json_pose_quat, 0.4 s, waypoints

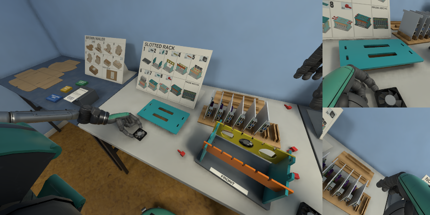R 479 -131 1113, 0 0 -100, 100 0 0, 96, tips 15 -12 123, 21 106 124, 4 106 125, -13 107 122, -28 104 102. L 371 336 812, -9 -70 -71, -99 16 -2, 28, tips 19 -18 124, 16 -78 125, 6 -44 68, -10 -40 60, -21 -40 55. Base. Head 28 37. Camera 136 40 1287, 62 37 -69, 46 -88 -6
{"right": {"position": [0.479, -0.131, 1.113], "rotation": [0.000, -0.707, -0.707, -0.001], "gripper": 0.096, "thumb": [0.015, -0.012, 0.123], "index": [0.021, 0.106, 0.124], "middle": [0.004, 0.106, 0.125], "ring": [-0.013, 0.107, 0.122], "little": [-0.028, 0.104, 0.102]}, "left": {"position": [0.371, 0.336, 0.812], "rotation": [0.281, 0.598, -0.706, 0.254], "gripper": 0.028, "thumb": [0.019, -0.018, 0.124], "index": [0.016, -0.078, 0.125], "middle": [0.006, -0.044, 0.068], "ring": [-0.010, -0.040, 0.060], "little": [-0.021, -0.040, 0.055]}, "base": [0.000, 0.000, 0.000], "head": [0.486, 0.642]}

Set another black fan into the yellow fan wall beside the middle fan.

{"right": {"position": [0.478, -0.133, 1.113], "rotation": [0.000, -0.708, -0.707, 0.000]}, "left": {"position": [0.370, 0.334, 0.810], "rotation": [0.283, 0.599, -0.706, 0.250], "gripper": 0.013, "thumb": [0.017, -0.035, 0.121], "index": [0.017, -0.060, 0.123], "middle": [0.006, -0.045, 0.063], "ring": [-0.010, -0.041, 0.057], "little": [-0.021, -0.041, 0.051]}, "base": [-0.001, 0.000, 0.001]}
